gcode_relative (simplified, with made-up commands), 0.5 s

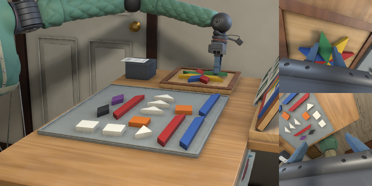R 774 -78 448, 0 0 -100, 0 -100 0, 110. L 771 725 52, 6 -19 -98, 32 -93 20, 39. Camera 1659 -901 508, -60 74 -29, 77 63 0

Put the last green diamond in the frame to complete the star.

T1 G91 G1 X0.0 Y0.2 Z0.0
T2 G91 G1 X-3.8 Y-2.7 Z-6.1 A0.0 B0.0 C0.0 S54.2
